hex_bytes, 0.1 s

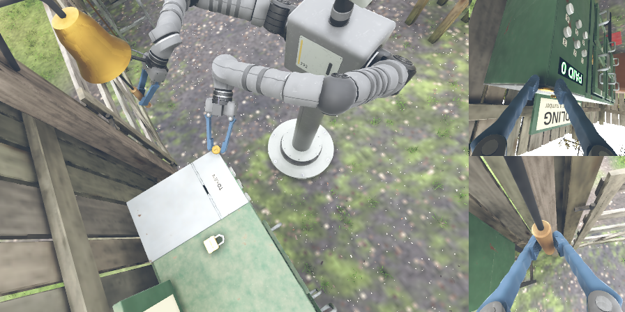R -455 691 483, -64 67 -38, -51 0 86, 23. L -172 735 288, -22 58 -78, 96 0 -26, 30. Camera 1942, -14 94 32, 99 15 0

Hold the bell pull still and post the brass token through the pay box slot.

800800800800800800FF17988017F181E81B7ADD6D
